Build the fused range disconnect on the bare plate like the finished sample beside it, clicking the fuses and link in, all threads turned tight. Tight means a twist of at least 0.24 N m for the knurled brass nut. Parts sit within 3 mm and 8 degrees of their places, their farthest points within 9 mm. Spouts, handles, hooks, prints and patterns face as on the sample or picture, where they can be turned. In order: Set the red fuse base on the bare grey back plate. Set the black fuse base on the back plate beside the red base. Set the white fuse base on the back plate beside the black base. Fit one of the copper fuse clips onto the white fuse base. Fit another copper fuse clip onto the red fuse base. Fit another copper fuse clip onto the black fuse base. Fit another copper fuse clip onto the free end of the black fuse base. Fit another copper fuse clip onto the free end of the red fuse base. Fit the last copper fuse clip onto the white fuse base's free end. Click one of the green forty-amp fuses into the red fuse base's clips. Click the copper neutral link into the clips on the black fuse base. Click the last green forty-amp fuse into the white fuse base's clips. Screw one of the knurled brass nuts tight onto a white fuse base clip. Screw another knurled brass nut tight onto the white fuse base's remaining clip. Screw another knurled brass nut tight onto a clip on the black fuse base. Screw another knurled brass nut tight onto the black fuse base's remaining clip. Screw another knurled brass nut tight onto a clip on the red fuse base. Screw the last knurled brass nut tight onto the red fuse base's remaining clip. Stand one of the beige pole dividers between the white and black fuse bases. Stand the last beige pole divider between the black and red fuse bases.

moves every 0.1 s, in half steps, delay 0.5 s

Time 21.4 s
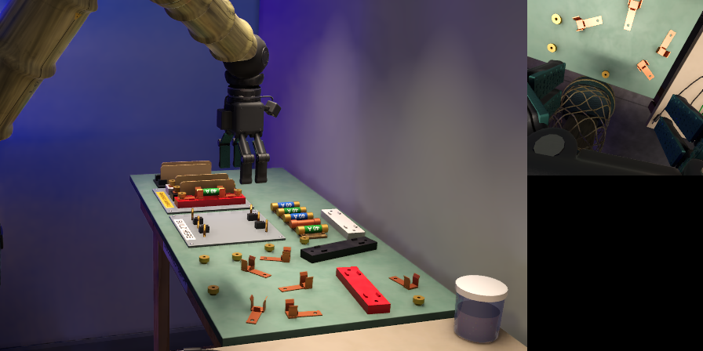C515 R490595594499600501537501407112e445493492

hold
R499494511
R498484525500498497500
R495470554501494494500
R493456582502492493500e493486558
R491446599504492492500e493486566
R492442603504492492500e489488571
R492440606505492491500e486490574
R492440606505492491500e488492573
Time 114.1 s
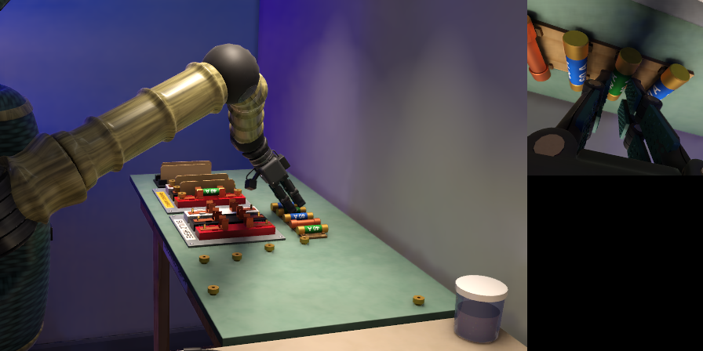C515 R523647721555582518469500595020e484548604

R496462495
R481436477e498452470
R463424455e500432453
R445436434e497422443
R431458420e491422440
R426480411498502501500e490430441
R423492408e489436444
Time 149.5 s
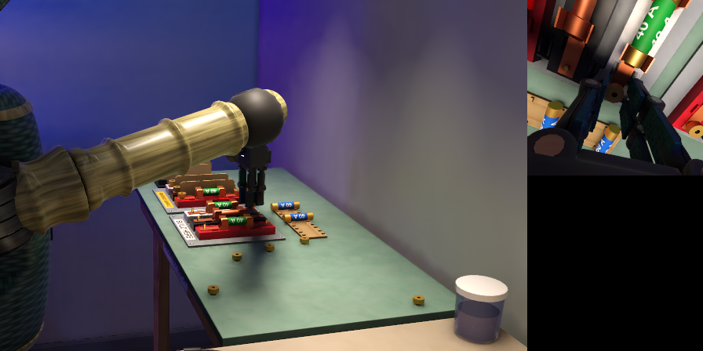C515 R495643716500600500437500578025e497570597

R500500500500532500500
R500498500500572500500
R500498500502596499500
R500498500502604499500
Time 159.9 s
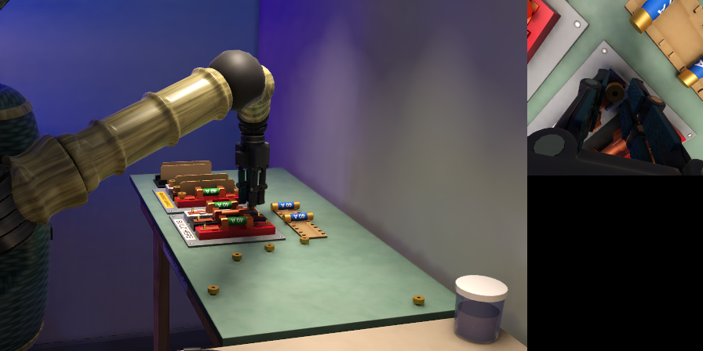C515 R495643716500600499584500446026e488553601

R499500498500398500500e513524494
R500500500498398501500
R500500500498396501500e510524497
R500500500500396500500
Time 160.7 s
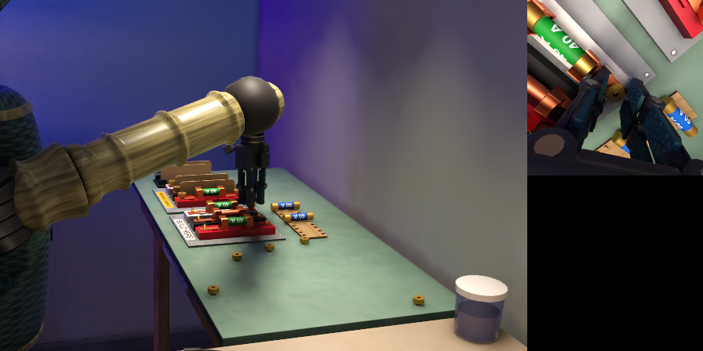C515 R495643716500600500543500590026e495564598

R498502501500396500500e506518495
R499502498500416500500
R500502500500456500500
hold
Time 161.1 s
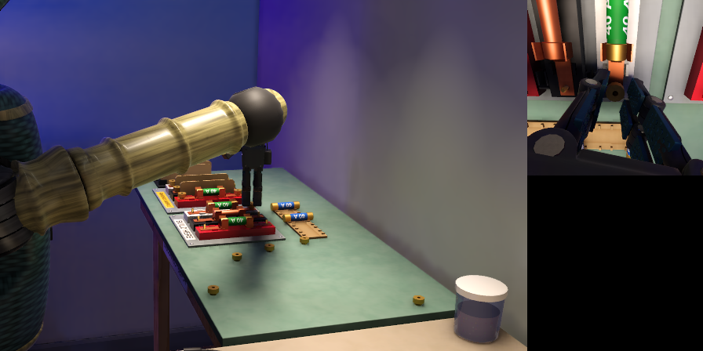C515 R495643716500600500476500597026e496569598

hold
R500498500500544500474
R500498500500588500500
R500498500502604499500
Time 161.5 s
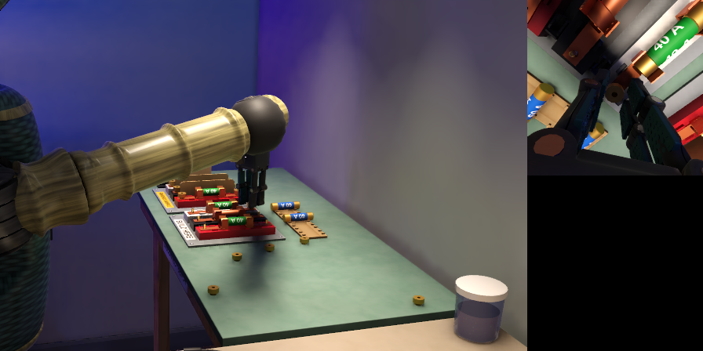C515 R495643716500600500422500562026e497571597

R499498498502604499500e493476501
R500498500500602500500
R500498500500604500500e491482505
R500498500502604499500
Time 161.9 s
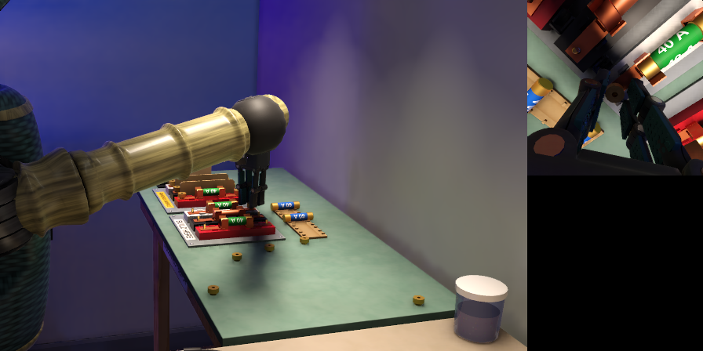C515 R495643716500600500436500577019e496569598

R500498500502602499500e488474505
R500498500502602499500
R500498500502604499500e487472506
R498496501500604497500e485474507
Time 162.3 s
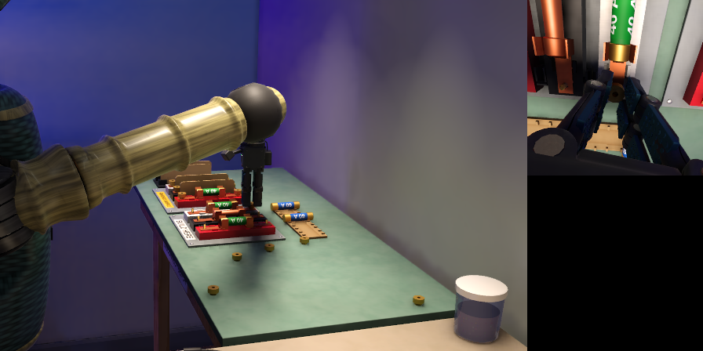C515 R495643716500600500508500600018e494564599

R500496500500604497500
R500496500500606497500e481468505
R500496500500608497500
R500496500500608497500e476466509
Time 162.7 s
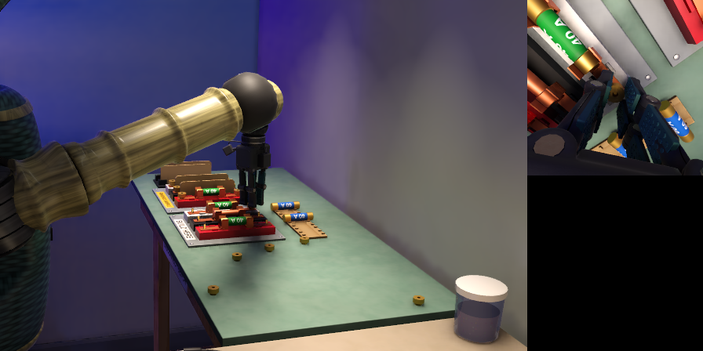C515 R495644716499600500582501557018e492558600

R500496500502608496500
R500496500500608497500e473466512
R500496500500610497500
R500496500500612497500e466464515
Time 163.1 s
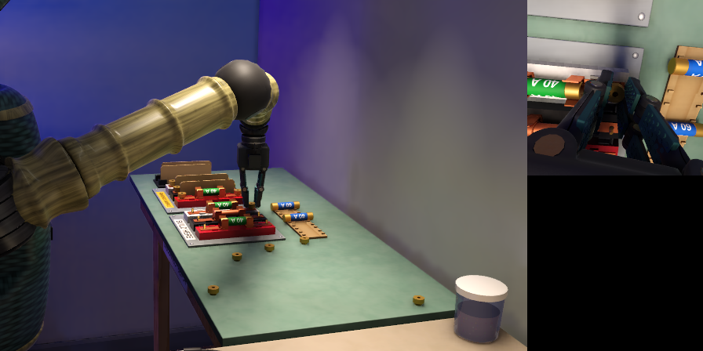C515 R495644716499600500598501481018e488553602

R500496500500612497500
R500494500500612497500e463468518
R500494500500612497500
R500494500500614497500e457468520
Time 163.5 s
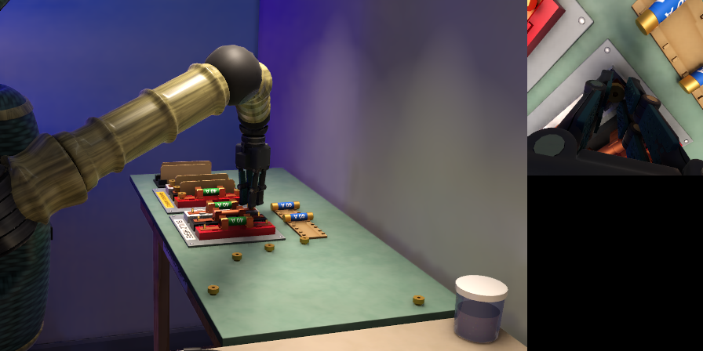C515 R495644716499600500553501415018e483546604

R500494500500614497500
R500494500500608497500
R500494500500596497500e464478517
R500494500500580497510e487490506
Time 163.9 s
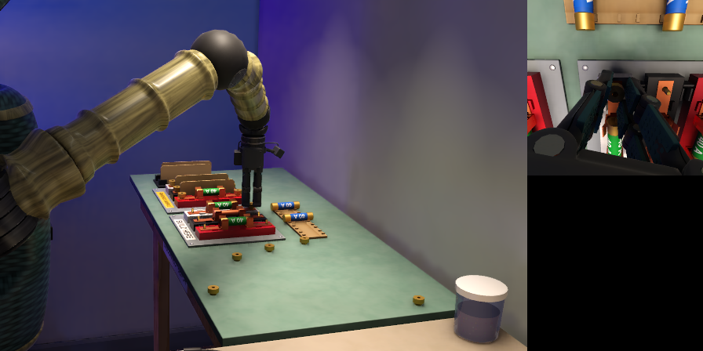C515 R495644716499600500471500404018e475539608

R500492500500510497508e514504491
R500492500499430498500e533516480
R499500498498390501500e543526477
R502504499498384501500e552536472
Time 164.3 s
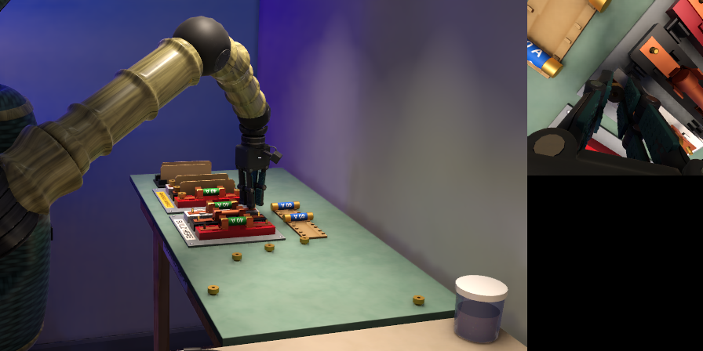C515 R495644716499600500415499447018e467534612

R500502500500386500500e552540475
R500500500500388500500
R500500500500390500500e534532485
R497500500497390500500
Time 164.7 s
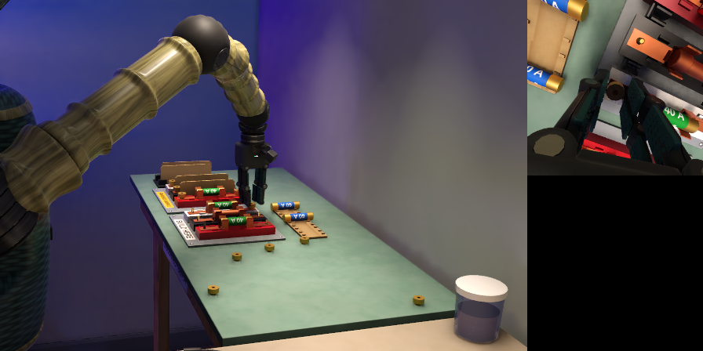C515 R495643716500600500422500437026e473537609

R500502500497392500500e528534487
R500500500498392501500
R500500500498392501500e525532487
R500500500500392500500
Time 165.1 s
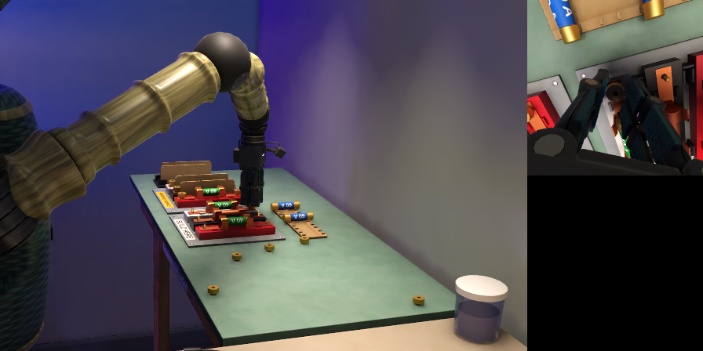C515 R495643716500600500508500400026e482545604

R497500500500392500500e521530491
R497500500498394501500
R500500500498396501500e516528492
R500500500500398500500
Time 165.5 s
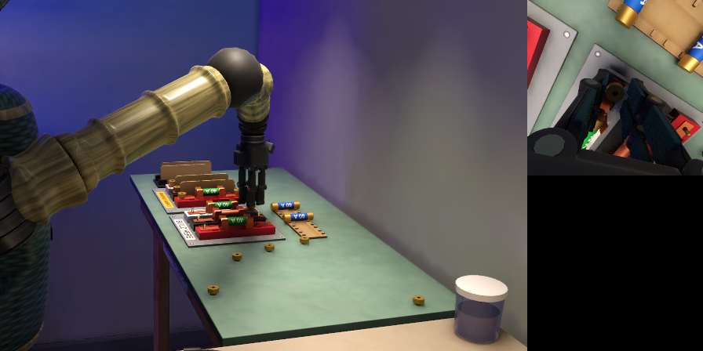C515 R495643716500600500578500438026e488552602

R500500500500398500500e515526496
R500500500498396501500
R500502500498396501500e512528495
R500500500500398500500
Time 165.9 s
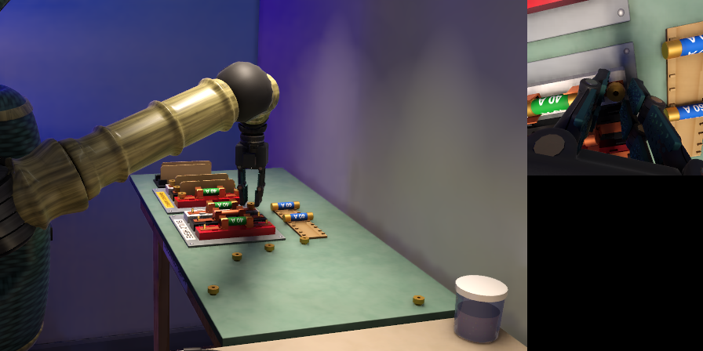C515 R495643716500600500599500513026e492558600

R499500498500398500500e512526498
R500498500500396500500
R498502501500396500500e509522498
R498502501500396500500
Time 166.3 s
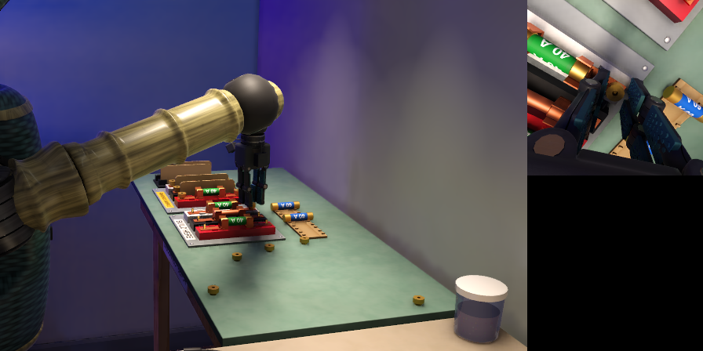C515 R495643716500600500561500579026e494563599

R499500498498396501500e506520498
R499502498498398501500
R500504500500414500500e506518498
R498500501500452500500
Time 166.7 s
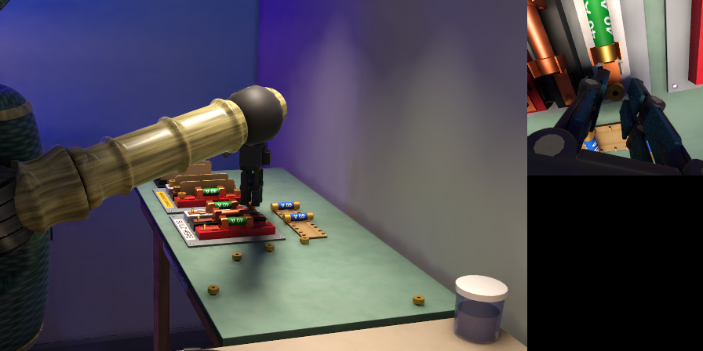C515 R495643716500600500498500600026e496568598

hold
R500500500
hold
R500500500500518500474
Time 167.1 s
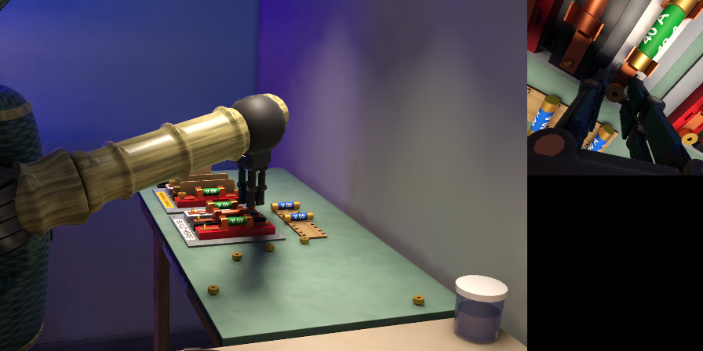C515 R495643716500600500425500566026e498572597

R500498500502556499500
R500498500502588499500
R500498500500602500500
R500498500500604500500e488470505
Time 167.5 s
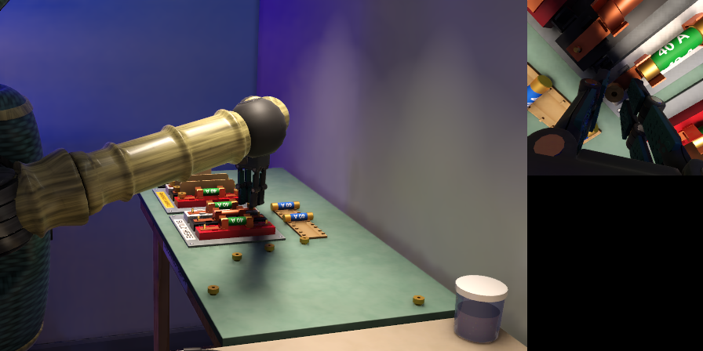C515 R495643716499600500420500561026e498572597

R500498500500604497500e490476503
R500498500500604497500
R500498500502604499500e490476503
R500498500502602499500
